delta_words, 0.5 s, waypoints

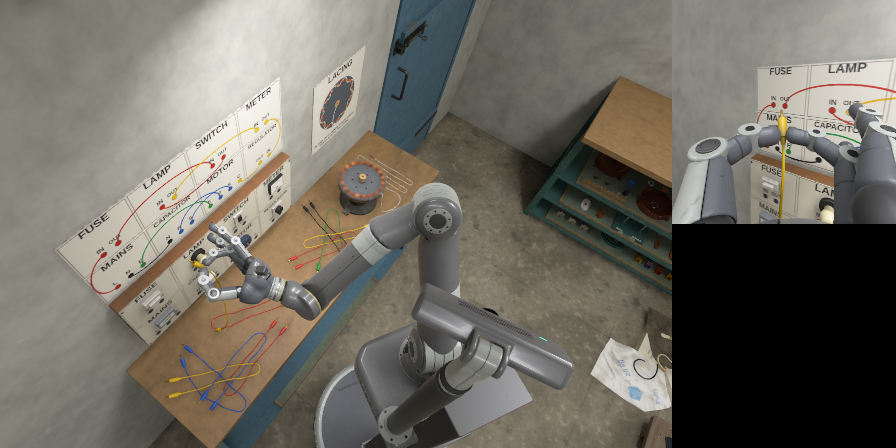R -253 989 485, -95 -24 19, 20 0 98, 5, tips 0 -16 159, 30 93 177, 0 12 161, -30 94 177. Base. Camera 2381, 6 85 53, 100 -7 0

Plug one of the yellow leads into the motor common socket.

R up 34 tipaway 0 close 5t500510493i500500500m500488493r500500499 B500500500
